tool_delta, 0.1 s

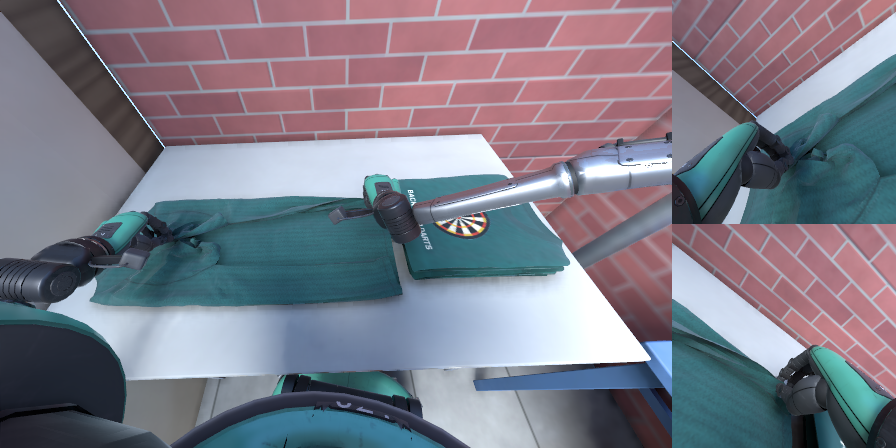R 76 433 395, -1 93 36, -3 -36 93, 0, tips 18 48 121, 22 60 127, 3 53 124, -13 49 122, -27 52 109. L -393 411 270, -4 96 29, 13 30 -95, 0, tips 15 -54 119, 22 -53 124, 4 -57 125, -12 -52 122, -27 -54 109. Base. Head 10 45. Camera 1272, -2 80 60, 100 2 0

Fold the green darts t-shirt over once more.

R499497500500500500500t504531480i498471486m501490495r500500500l500500500 L498508498496501501500t506475482i497520489m501512494r500501500l500500500 B500500500
